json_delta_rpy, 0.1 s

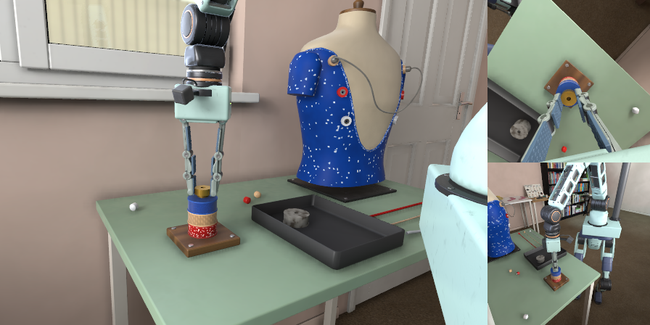R 455 -200 116, 0 0 -100, 94 35 0, 29. Base. Camera 155 323 286, 38 -90 -21, -92 -39 4

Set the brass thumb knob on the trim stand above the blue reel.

{"arm": {"position": {"x": 0.3, "y": 0.2, "z": -0.2}, "rotation": {"roll": 0.2, "pitch": 0.0, "yaw": -11.9}, "grip": 0.00}}
